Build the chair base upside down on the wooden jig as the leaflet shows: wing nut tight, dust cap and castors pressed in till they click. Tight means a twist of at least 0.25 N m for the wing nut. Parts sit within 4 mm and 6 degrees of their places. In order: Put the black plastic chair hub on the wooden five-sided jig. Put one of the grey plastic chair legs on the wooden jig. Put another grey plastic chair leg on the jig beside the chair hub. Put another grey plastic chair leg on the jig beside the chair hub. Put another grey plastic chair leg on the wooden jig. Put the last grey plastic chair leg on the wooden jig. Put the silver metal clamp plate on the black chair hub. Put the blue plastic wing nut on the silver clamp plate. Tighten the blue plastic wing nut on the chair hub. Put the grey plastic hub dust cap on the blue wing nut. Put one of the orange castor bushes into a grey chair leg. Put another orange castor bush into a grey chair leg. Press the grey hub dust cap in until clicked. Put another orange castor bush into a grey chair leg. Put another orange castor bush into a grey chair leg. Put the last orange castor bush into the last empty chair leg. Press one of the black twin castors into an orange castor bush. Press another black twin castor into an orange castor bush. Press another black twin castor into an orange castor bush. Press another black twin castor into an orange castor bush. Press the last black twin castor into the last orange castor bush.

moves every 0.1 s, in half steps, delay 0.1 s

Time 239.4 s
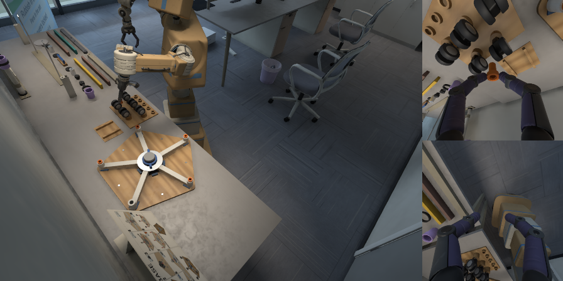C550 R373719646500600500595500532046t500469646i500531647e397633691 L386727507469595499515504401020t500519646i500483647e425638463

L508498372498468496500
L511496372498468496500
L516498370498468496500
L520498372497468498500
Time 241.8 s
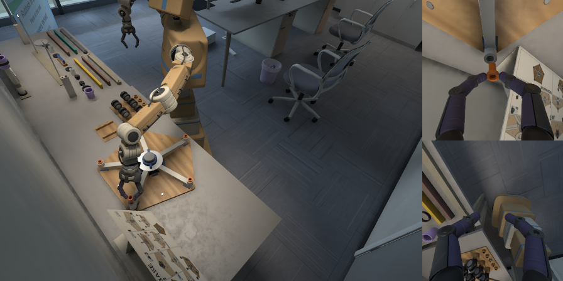C550 R373719646500600500595500532046t500469646i500531647e397633691 L432739362493592461599501484020t500519646i500483647e464659435

hold
hold
hold
hold
L501494505
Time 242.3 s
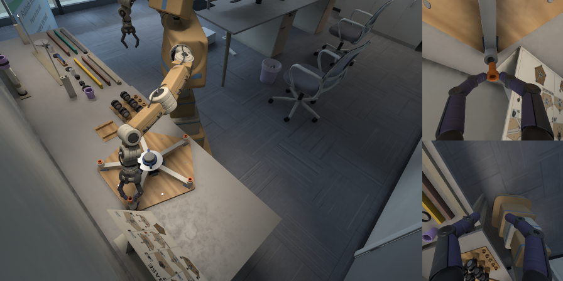C550 R373719646500600500595500532046t500469646i500531647e397633691 L431740362493592460599501484020t500519646i500483647e464660435

L499494509
L500494507500498500500
hold
hold
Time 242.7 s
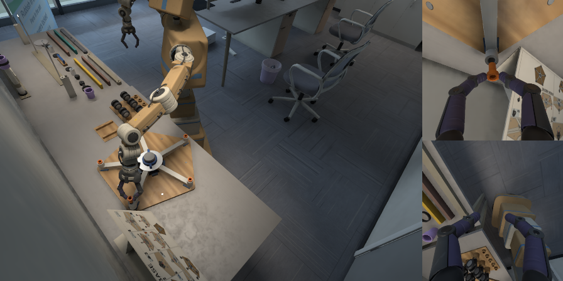C550 R373719646500600500595500532046t500469646i500531647e397633691 L431739363493592460599501484020t500519646i500483647e465659435

hold
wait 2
L498500503499500495500
L495504504498498492500
L497506505499498495500
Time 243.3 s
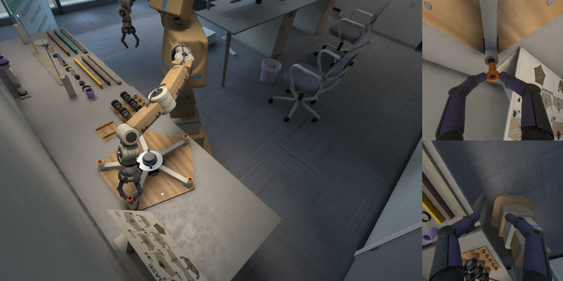C550 R374719646500600500595500532046t500469646i500531647e397633691 L430740363495592460599498484020t500519646i500483647e463660435

L501510505499500497500
L502514504
L502518504
L501520503
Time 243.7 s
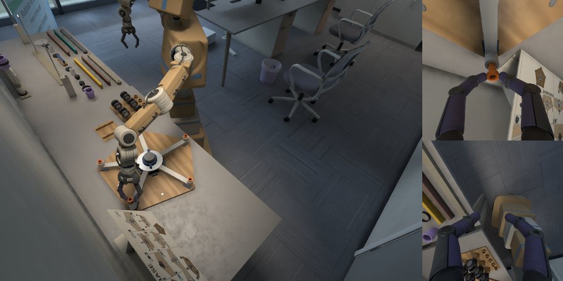C550 R373719646500600500595500532046t500469646i500531647e397633691 L430743363497591460599496485020t500519646i500483647e459662436

L501520503
L502518504
L502512504
L502504504
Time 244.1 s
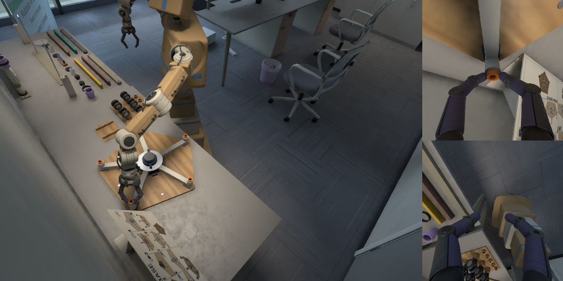C550 R373719646500600500595500532046t500469646i500531647e397633691 L430749363497591460599496485020t500519646i500483647e458665437

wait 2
Lt500497499i500504499
L502498504t500499500i500501500
Lt500501500i500499500
Lt500503500i500497500
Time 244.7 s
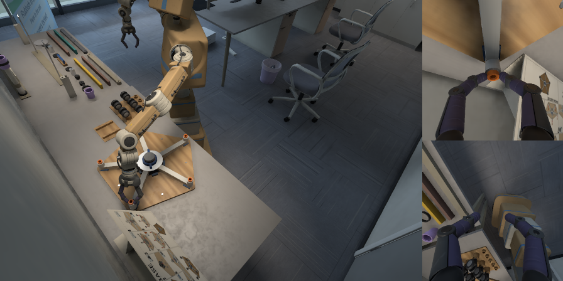C550 R373719646500600500595500532046t500469646i500531647e397633691 L430749363497591459599496485020t500520646i500483646e457666437

Lt500505500i500494500
Lt500512499i500486500
Lt500509499i500485500
Li500491500
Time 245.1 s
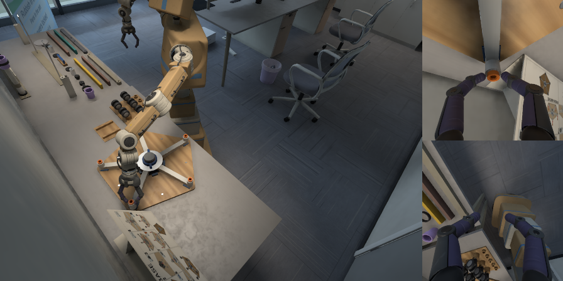C550 R373719646500600500595500532046t500469646i500531647e397633691 L430749363497591460599496485032t500526646i500477646e457666437

Lt500501500i500497500
L504494505i500501500
hold
hold
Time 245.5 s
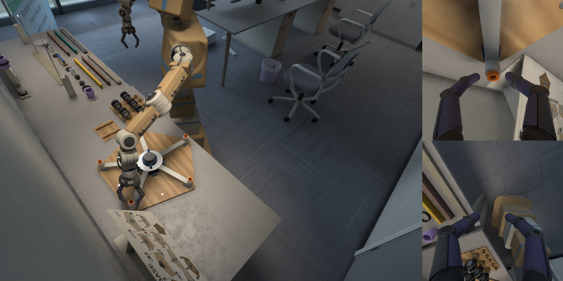C550 R373719646500600500595500532046t500469646i500531647e397633691 L430749363497591460599496485046t500532646i500469646e458666437

hold
L501476505t500511500i500489500
L496458514
L481452540502504501500
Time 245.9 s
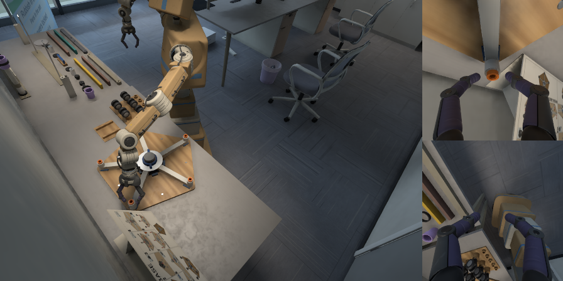C550 R373719646500600500595500532046t500469646i500531647e397633691 L430747363498591460599496485049t500533646i500468646e459664437

L464454572503510499500
L455462596503514499500
L448470611503514499500e519478500
L447478617503514499500e500482500
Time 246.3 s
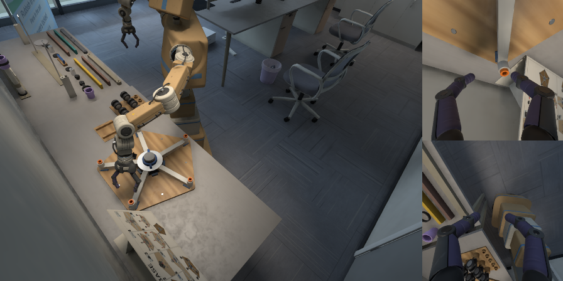C550 R373719646500600500595500532046t500469646i500531647e397633691 L423738377495592461598496479067t500542646i500459646e469657434

L448484620504516500500e487488502
L451488622505516499500
L455490627505516499500
L458492626504514500500
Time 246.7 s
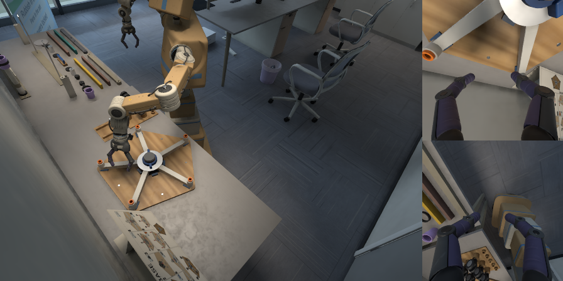C550 R373719646500600500595500532046t500469646i500531647e397633691 L411735403490592463594497467067t500542646i500458646e468654434

L459494629504516500500e442478515
L463496629504516498500e434466521
L468496630503516499500e427464529
L470496629503516499500e422462538
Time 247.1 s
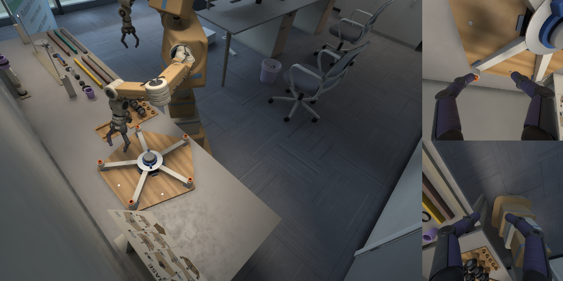C550 R373719646500600500595500532046t500469646i500531647e397633691 L402733431486593465590497456067t500542646i500458646e457649438

L475496629504514500500e416464548
L477500633504514500500e411464561
L479500629503516499500e412470571
L484500630503516499500e415482577
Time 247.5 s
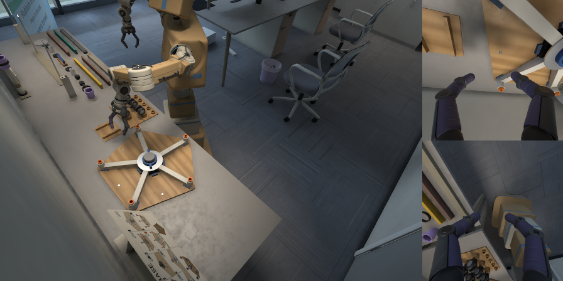C550 R373719646500600500595500532046t500469646i500531647e397633691 L395733459481593468584499446067t500542646i500458646e439641448

L488502630503516499500e419476594
L491504629503516499500e425478604
L494504624502516501500e436494604
L497506607502512501500e453494595
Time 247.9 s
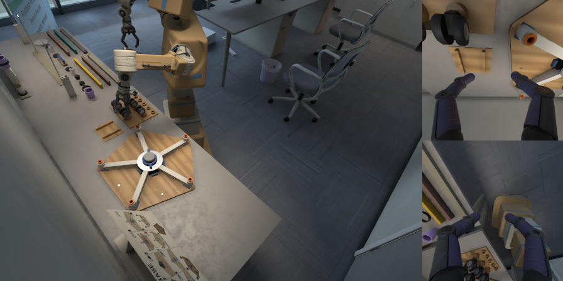C550 R373719646500600500595500532046t500469646i500531647e397633691 L392734487478593471577499436067t500542646i500458646e421636469

L499508592502510501500e465492591
L500508563502508501500e478498564
L503510539502506501500e486510536
L503508518
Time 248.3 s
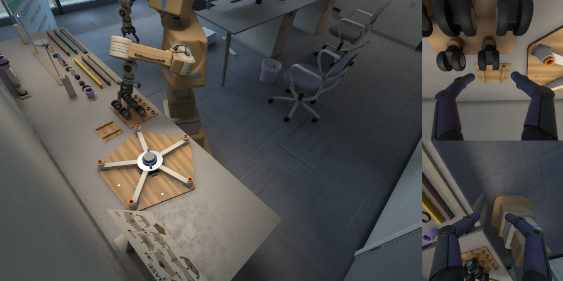C550 R373719646500600500595500532046t500469646i500531647e397633691 L391736508475593473572499430067t500542646i500458646e413635488

hold
hold
hold
hold
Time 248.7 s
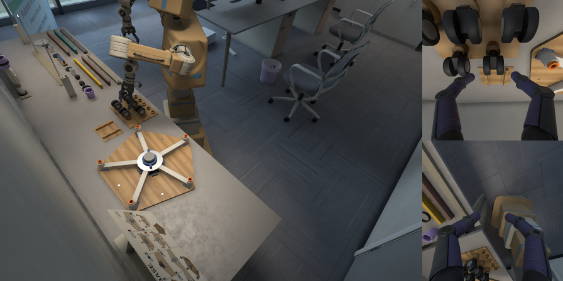C550 R373719646500600500595500532046t500469646i500531647e397633691 L391737510474593474571500429067t500542646i500458646e412636490

hold
L503498495
L502500492
hold
hold
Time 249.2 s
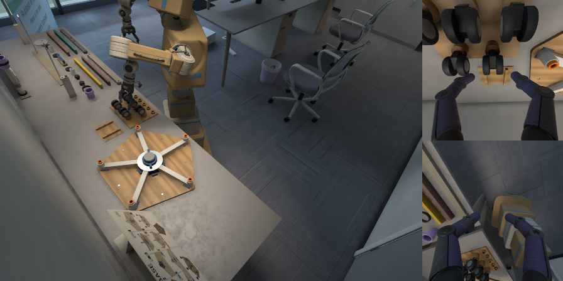C550 R373719646500600500595500532046t500469646i500531647e397633691 L391737509474593474571500429067t500542646i500458646e412636489

hold
hold
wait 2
L503510499500502500500t500495500i500505500
L503524499
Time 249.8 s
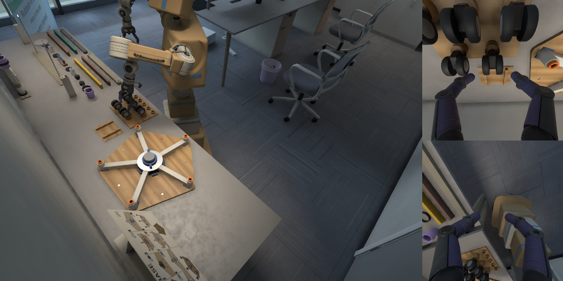C550 R373719646500600500595500532046t500469646i500531647e397633691 L391738509474593474571500429067t500542646i500458646e412636489

L504536498500502500500t500495500i500505500
L504542498t500495500i500505500
L503538499t500495500i500505500
L503528499t500495500i500505500
